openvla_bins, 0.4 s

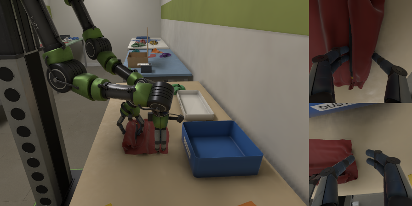R 22 158 761, 0 92 40, -1 40 -92, 26, tips 0 -22 146, 12 21 147, -12 21 147. L -111 136 942, 0 91 41, -100 1 -2, 53, tips 0 35 145, 12 -35 146, -12 -35 146. Base. Camera 524, 0 -91 -40

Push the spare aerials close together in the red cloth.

128 128 128 128 128 128 54 128 128 128 128 128 128 128 128 128 124 128 127 128 128 128 103 128 136 130 128 122 130 128 122 130 128 128 128
